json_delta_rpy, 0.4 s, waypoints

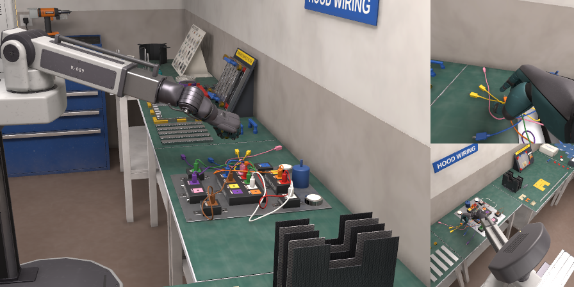R 695 -111 107, 14 52 -85, 99 -15 7, 12, tips 15 26 122, 15 69 123, 7 36 87, -9 32 78, -18 32 70. Base. Camera 383 -1828 678, 14 93 -33, 99 -15 0

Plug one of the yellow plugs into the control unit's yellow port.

{"arm": {"position": {"x": 32.1, "y": 72.4, "z": -61.0}, "rotation": {"roll": 8.4, "pitch": 2.2, "yaw": 11.4}, "grip": 0.12, "thumb": {"thumb_x": 0.0, "thumb_y": 1.0, "thumb_z": 0.0}, "index": {"index_x": -0.2, "index_y": -0.3, "index_z": 0.0}, "middle": {"middle_x": 0.0, "middle_y": -0.1, "middle_z": 0.0}, "ring": {"ring_x": -0.1, "ring_y": 0.0, "ring_z": -0.4}, "little": {"little_x": 0.6, "little_y": 0.0, "little_z": 0.1}}, "base": {"forward": -0.1, "left": 0.1, "turn_left": 0.0}}
